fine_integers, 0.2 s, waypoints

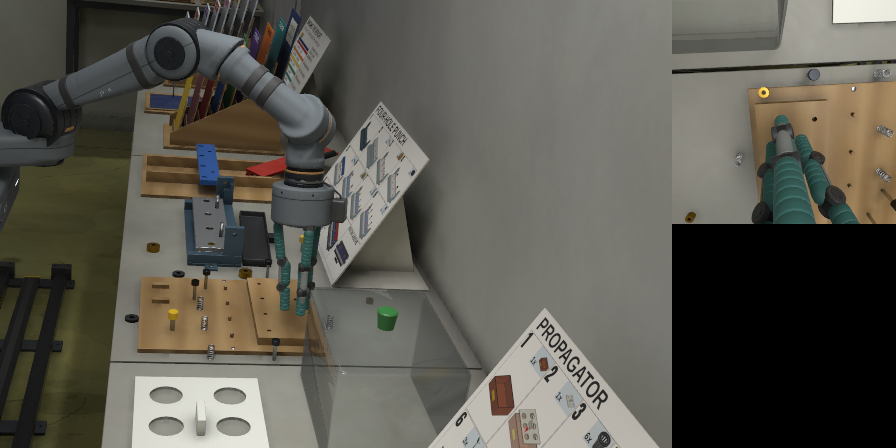R 641 -195 59, 2 -17 -99, -76 -64 9, 24. Base. Camera 396 -1597 742, 19 92 -35, 98 -16 12
64105,-19498,5940,27220,-12547,1380,2414,0,0,0

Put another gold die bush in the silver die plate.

65480,-23307,4945,26270,-14286,1384,2414,1,24,0
